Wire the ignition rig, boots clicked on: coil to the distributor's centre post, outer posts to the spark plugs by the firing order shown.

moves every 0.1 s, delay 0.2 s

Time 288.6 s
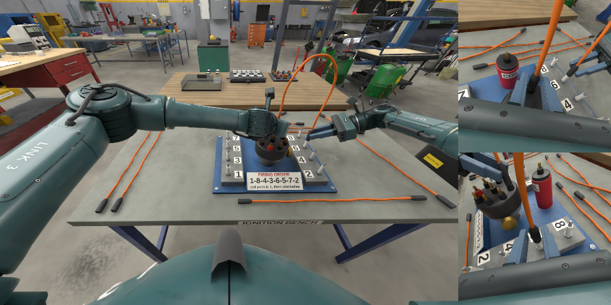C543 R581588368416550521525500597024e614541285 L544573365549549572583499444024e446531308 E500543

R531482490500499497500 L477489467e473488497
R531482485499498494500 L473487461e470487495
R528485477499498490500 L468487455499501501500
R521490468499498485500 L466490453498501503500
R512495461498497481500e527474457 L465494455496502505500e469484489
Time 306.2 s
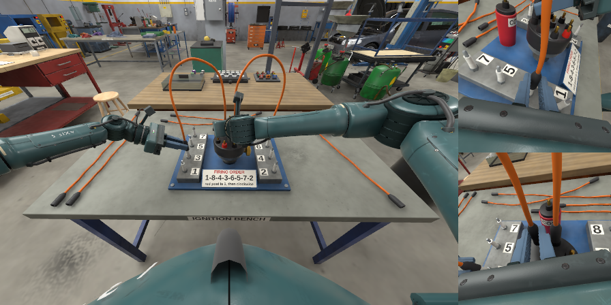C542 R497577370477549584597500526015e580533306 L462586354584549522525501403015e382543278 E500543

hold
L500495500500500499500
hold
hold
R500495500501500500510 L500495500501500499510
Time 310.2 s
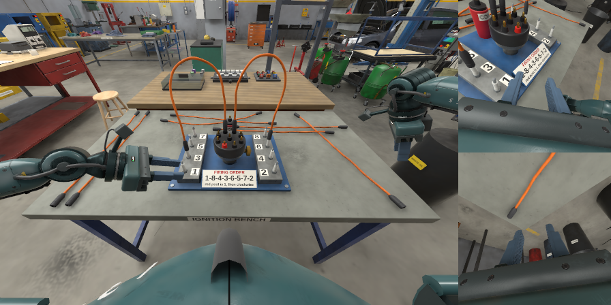C543 R637581333542588477548500588040e623523271 L468578316579549536542500409040e368538249 E500543

hold
hold
hold
R500500500
B502498503
B509492513
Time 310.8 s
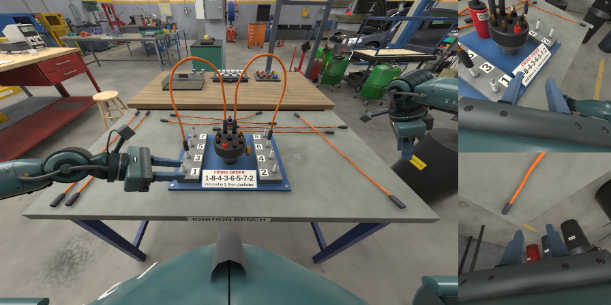C543 R639581333544587477547499588040e623523272 L468578316579549537542500409040e368538249 E500543

L500500500 B518484525
B526477535
B530473540
B529474540
B523479533
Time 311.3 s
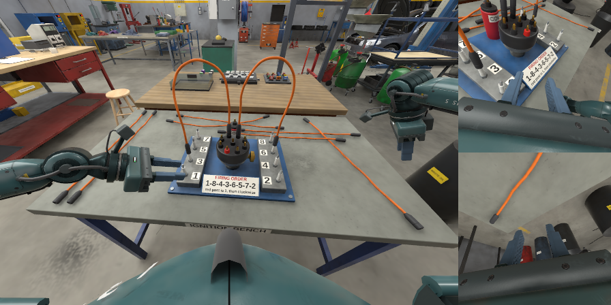C543 R639581333544587477547499588040e622523268 L468578316579549537542500409040e367538249 E500543

B515486522
B507493510
B504495507
B508489515
B515481526
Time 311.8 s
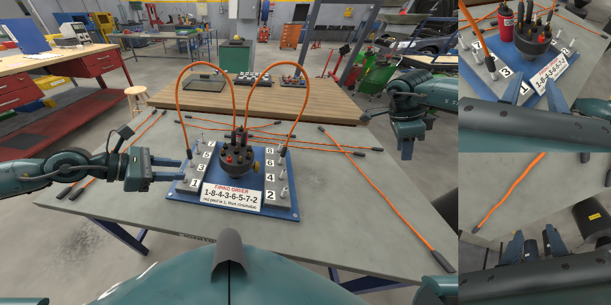C543 R639581333544586476547500588040e623523272 L468578316579549537542500409040e368538249 E500543

B520474533
B522472536
B521473535
B518476531
B513482523
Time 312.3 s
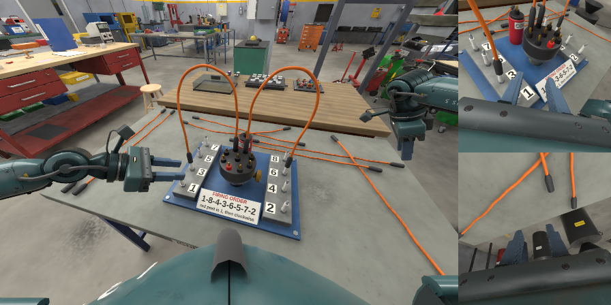C543 R639581333544587477547499588040e623523272 L468578316579549537542500409040e368538249 E500543

B507491512
hold
hold
hold
hold
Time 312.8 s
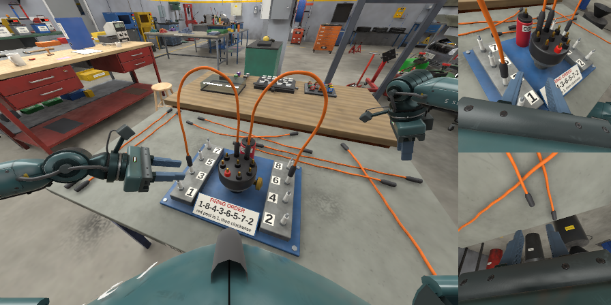C543 R639581333544586477547500588040e623523272 L468578316579549537542500409040e369538249 E500543

hold
hold
R499508500
R499516500500499500500
R499523499
R499526499500499500500
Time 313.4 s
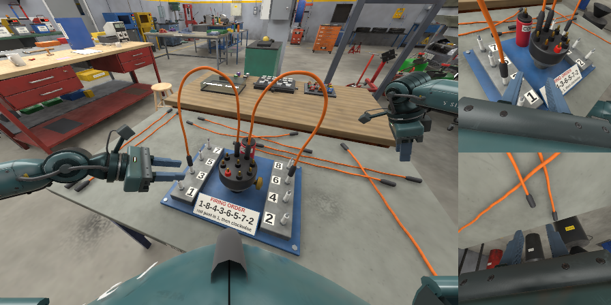C543 R639582333544587477547499588040e623524272 L468578316579549537542500409040e368538249 E500543

R498526500500499500500
R498526500500499500500
R498523500500499500500
R499519499500499500500
R500511500
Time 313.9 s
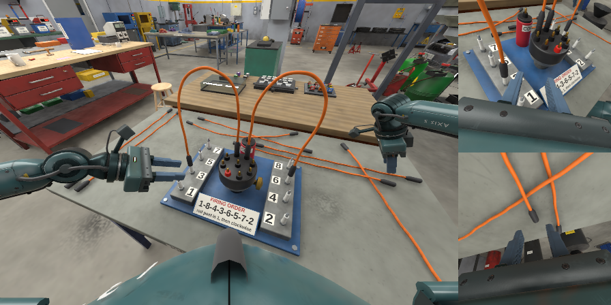C543 R638597333545586477545500589040e623528273 L468578316579549537542500409040e368538249 E500543

R500504500
hold
hold
R504504498500498500492
R508510495500496500500
R511515493500495500500
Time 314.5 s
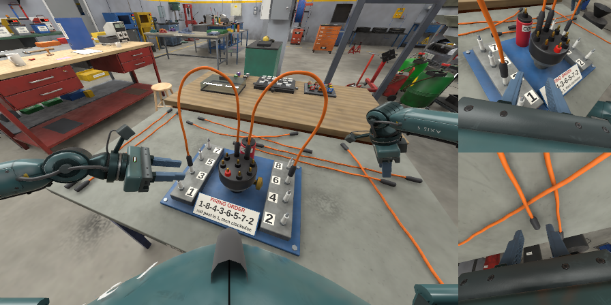C543 R638601333545586478545500590040e623530274 L468578316579549537542500409040e368538249 E500543

R512517493501495500500
R512517494500496500500
R511516495500498500500
R508514497
R506511498
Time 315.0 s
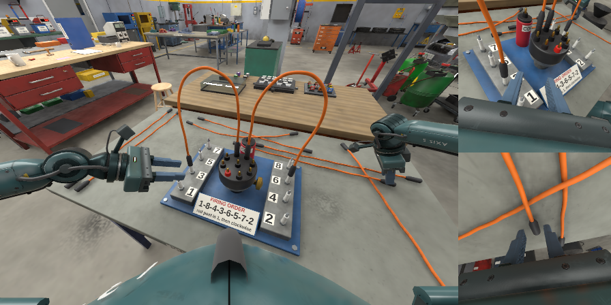C543 R643607330547586482538499593032e625533270 L468578316579549537542500409040e368538249 E500543

R503506499
hold
hold
R500501500500500500468
hold
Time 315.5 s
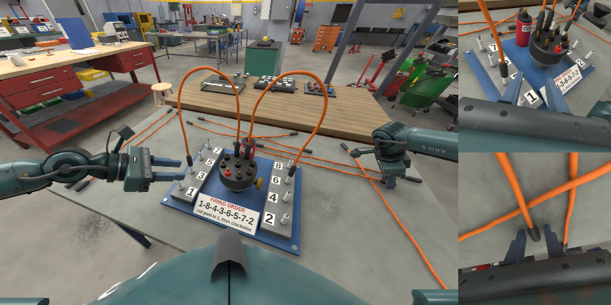C543 R646613329547586482537499593032e626535270 L468578316579549537542500409040e368538249 E500543

hold
hold
hold
hold
hold
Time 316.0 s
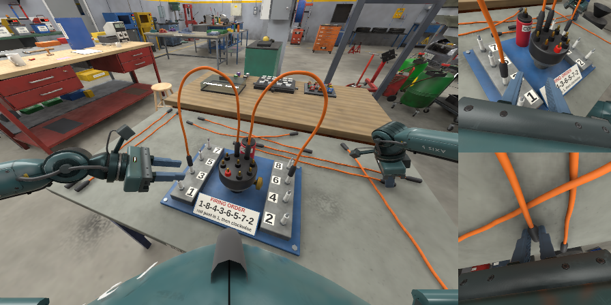C543 R646613329547586482537499593015e626535270 L468578316579549537542500409040e368538249 E500543

hold
R500489500501500501500
R499477500501500502500
R496466500503501505500
R493459500506503508500e508486482
R489451499509505512500
R486445499511506516500
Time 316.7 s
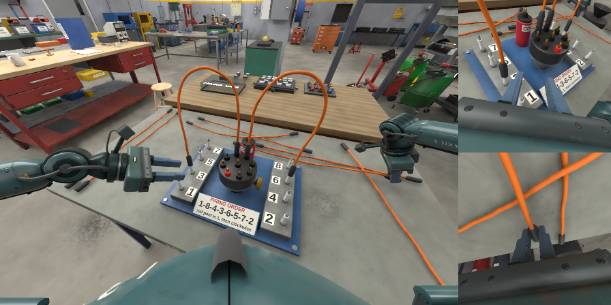C543 R646607328545588483537499593015e627532266 L468578316579549537542500409040e368538249 E500543

R483441498513507519500
R481441499514507521500
R481440499515508522500
R481441499515508522500
R480442500516508523500
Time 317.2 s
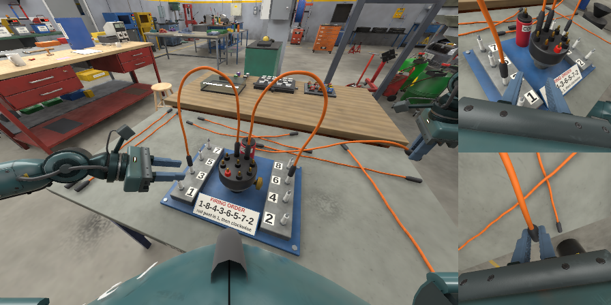C543 R637575328513599502549492587015e633528252 L468578316579549537542500409040e368538249 E500543

R481444500515508522500
R481444500516508523500
R482447500516508522500
R483451500514508521500
R485455500513507519500
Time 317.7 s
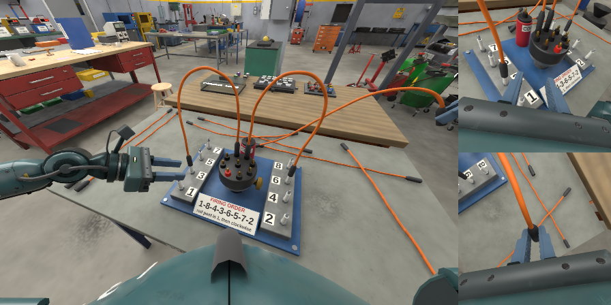C543 R627543328475591532566492575015e634528244 L468578316579549537542500409040e368538249 E500543

R488461500511505516500
R490468499509504513500
R494482500506503508500
hold
hold
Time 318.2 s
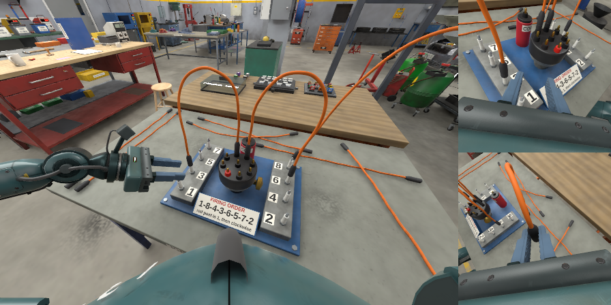C543 R619520328453569555576499565015e635529240 L468578316579549537542500409040e368538249 E500543

hold
R500500500
hold
B498500498
B491500487
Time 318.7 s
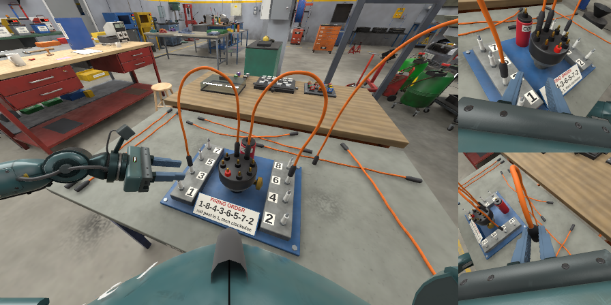C543 R619518328452567557577500564015e635530240 L468578316579549537542500409040e368538249 E500543

B478501470
B467502455
B461502449
B465501454
B475501467
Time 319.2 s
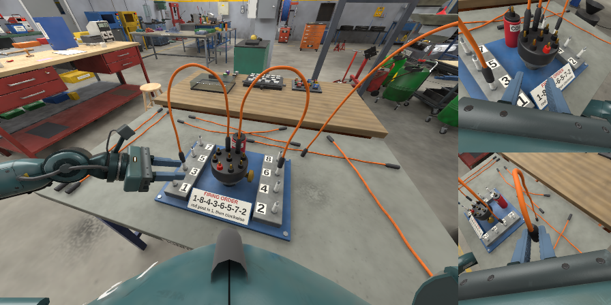C543 R619519328452567557577500564015e635530240 L468578316579549536542500409040e368538249 E500543

B489500484
B491499486
B482497473
B470495456
B464494450
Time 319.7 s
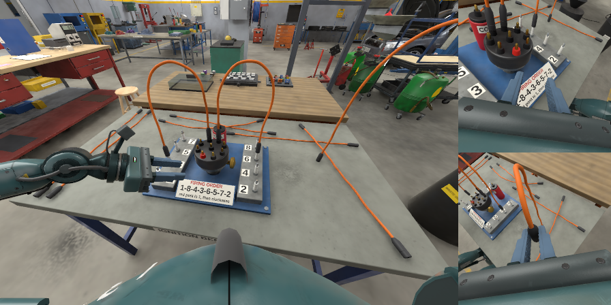C543 R619518328452567557577500564015e635530239 L468578316579549537542500409040e369538248 E500543

B466495453
B476496467
B490498486
hold
hold
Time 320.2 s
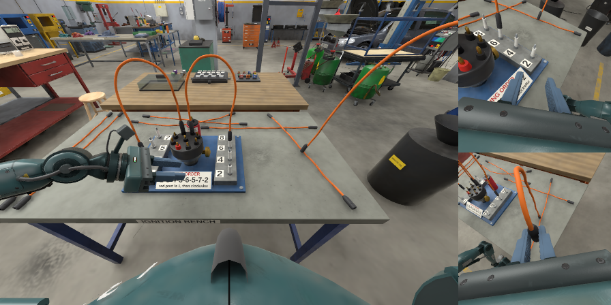C542 R619518328452566558577500564015e635530240 L468578316579549537542501409040e368538250 E500543

hold
hold
hold
hold
hold
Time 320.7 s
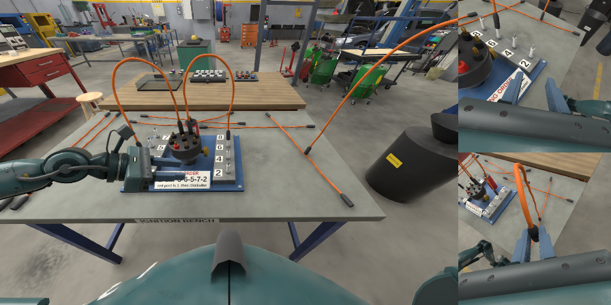C543 R619518328452567557577500564015e635530240 L468578316579549537542500409040e368538249 E500543

hold
hold
R491500498500497500500 L513501505499500501500
R482499496500494500500 L528502510499501503500
R476500495500491500500 L539503511499501504500
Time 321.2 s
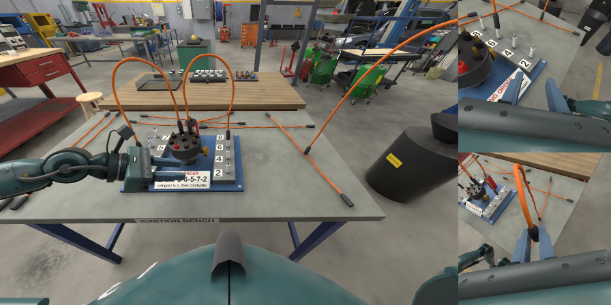C543 R619518328452567557577500564015e635530240 L468578316579549537542500409040e368538249 E500543

R472500493500490500500 L545503511498501505500
R468499491500489500500 L551503512497501506500
R466499491500488501500 L554503515497501506500e543498559
R464499491500487501500 L556503516498501506500e548498554
R464499491500487500500 L556503516498501506500e553496548
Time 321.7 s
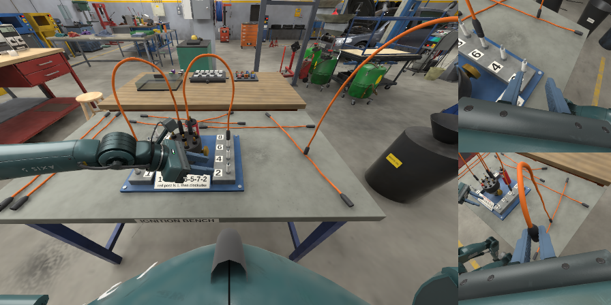C543 R605518325444567549565499576015e635529241 L490579322575557533540501408040e381536276 E500543

R465499491500487500500 L556503516498500506500e556495541
R467499491500487500500e498494507 L555503516498500506500e559494535
R474500493500489500500 L551504515498501505500e555495526
R484500496500492501500 L544504514498501504504
R497502499500495501500 L536506512499500503500
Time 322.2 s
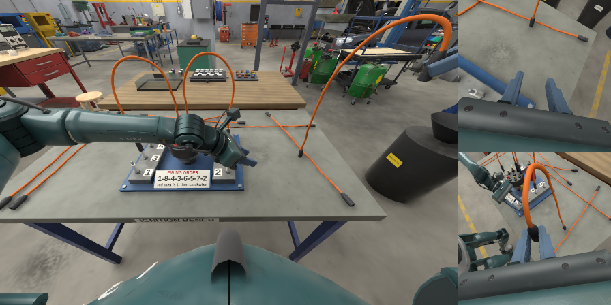C543 R585517320434567534545500589015e634527244 L521580331569566529538501408040e411533301 E500543

R509503503 L530506510499500502500
R524505507501502500500 L521509508
R535506510500505500500 L514509508500500501500
R540506511500506501500 L511510507
R543508512500507500500 L510510506
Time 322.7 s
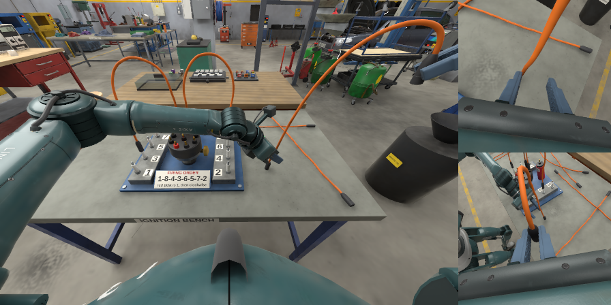C543 R584518320431567528538500593015e634527245 L539583337566571526537500407044e432534307 E500543

R544508512500507500500 L509509505
R543507512500507500500 L509509505
R540506512501506500500e499495501 L509509505
R536506511501505500500e499494503 L508508505
R530504509500505500500 L507506504
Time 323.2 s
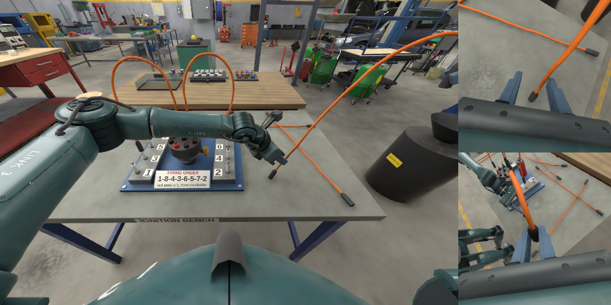C543 R607522326435566536549500587015e634528245 L545588340565571526537500407044e438538308 E500543

R524505507500504500500 L505506503
R514503504 L503504501
R505501501500501500500
hold
hold
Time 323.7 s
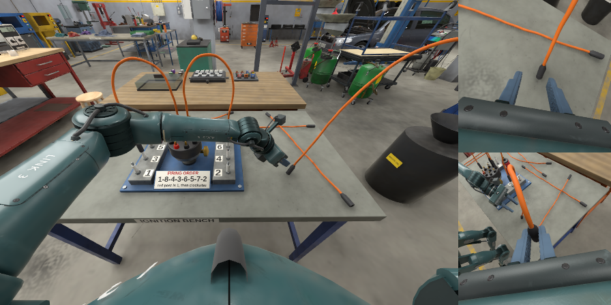C543 R625526331438566542556500583015e634526247 L549593342565571526537500407044e442541308 E500543

hold
hold
hold
hold
hold
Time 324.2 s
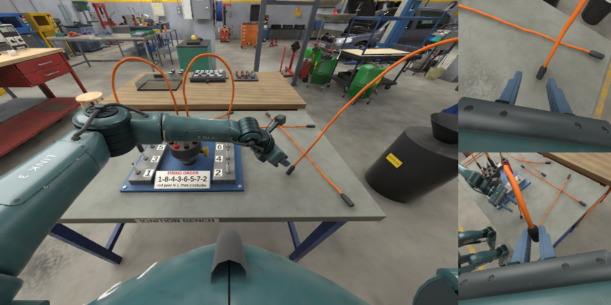C543 R625526331438567542556500583015e634526247 L549593342565571526537500407044e442541308 E500543

L505505498501500501494
L510512495502500502500
L514518493503500503500
L515519495503500502500
L515519498502500501500
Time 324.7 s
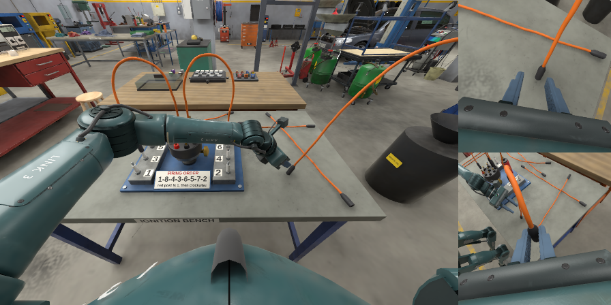C543 R625526331438567542556500583015e634526247 L550594342565571527537501407038e445541308 E500543

L515517502501500501500
L513514504
L510511504e512505497
L505506503e509501499
hold
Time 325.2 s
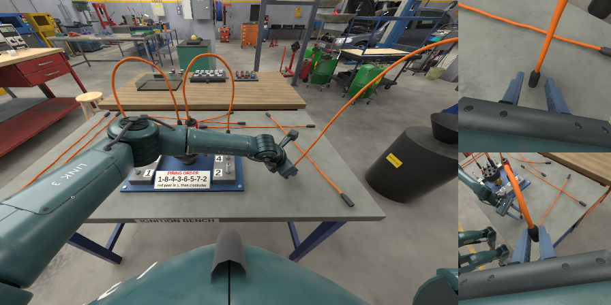C543 R625526331438567542556500583015e634526247 L559605341562573529537506407038e455547307 E500543

hold
L500499500501500500462
hold
L500500500500500500500
hold
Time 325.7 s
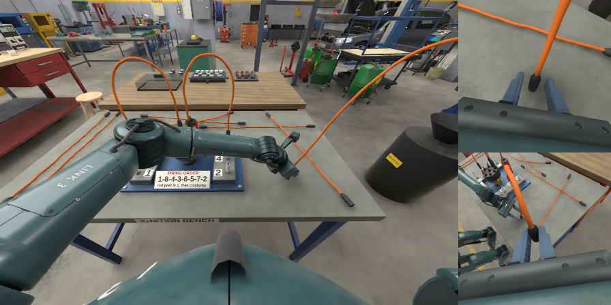C543 R625526331438567542556500583015e634526247 L560607342562572530537506407037e457547307 E500543

hold
hold
hold
hold
R491502501500499500500 L493490492500498499500
R482506503500498501500 L486480483501496498500
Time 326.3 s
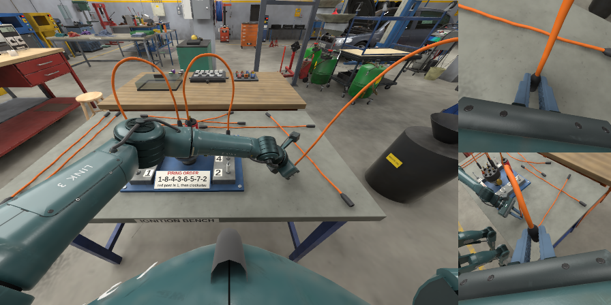C543 R625526331438566542556500583015e634526247 L560607342562572530537506407015e457547307 E500543

R475508503501498502500 L481471477501496498500
R472509503501497502500 L479467473501495498500
R469510504501497502500 L476463470501494498500
R465512505501497502500 L473460468501493498500
R464512504501496502500 L471458467501493498500e473481499
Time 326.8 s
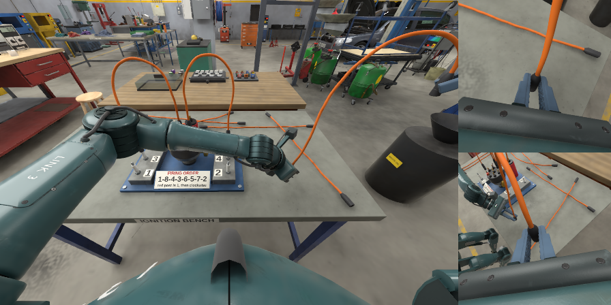C543 R613529333435565540553500585015e634528246 L551593331562569536545507411015e446541308 E500543

R464512504501496502500 L470458468501493497500e475478497
R463513505501496502500 L467464473501493497500e474479495
R461514506500496502500 L461470478501493498500
R459512506501497503500 L457474487501493498500
R457514505501497502500 L454479497501493498500
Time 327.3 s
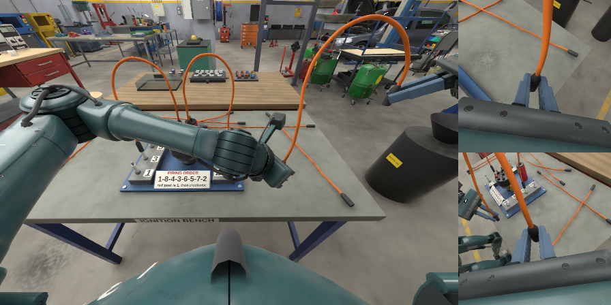C543 R593536335430562536546500589015e634530245 L534571314560565546556506418015e430531307 E500543

R456515506501497502500e498496510 L453484510501494498500e450495481
R455515507501497502500e497494513 L452488522501494498500e449496475
R455516506501497502500 L448488528501494498500e446500468
R455516506501497502500 L443487529501494498500e444502460
R454515506501496502500 L435486527501493497500e443502449
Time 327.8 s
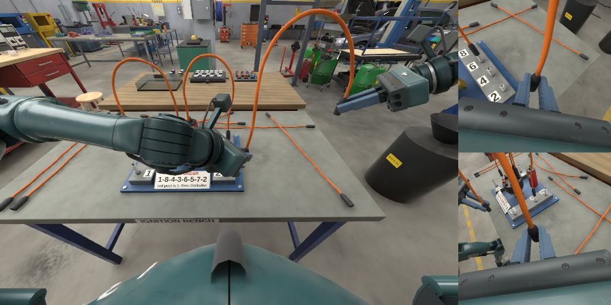C543 R569545339426558533541500591015e633530250 L509562318557561555566505425015e406528298 E500543

R454515506500496502500 L428487523501493497500e445505439
R455515506501497502500 L423489516502494497500e450509429
R456515507501497502500 L420490510502493497500e459509423
R459515508501497502500 L425493502501493497500
R463515510501497502500 L431496498501493497500
